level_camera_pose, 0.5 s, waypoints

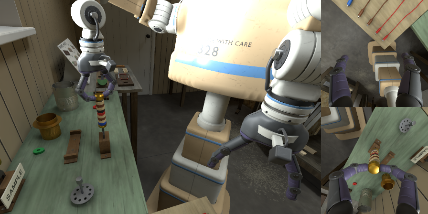R -179 237 457, 1 100 0, -63 0 -78, 22, tips 0 -21 129, 0 18 130. L 201 264 215, 0 100 0, -90 0 44, 126, tips 0 75 146, 0 -74 147. Base. Camera 454, 4 48 88, 100 -8 0
R455559364501600500437500422022t500500500i500500500 L550566304500600500410500544126t500500500i500500500 B500500500

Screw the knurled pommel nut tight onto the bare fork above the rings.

R455559364501600500457500410033t500494500i500507500
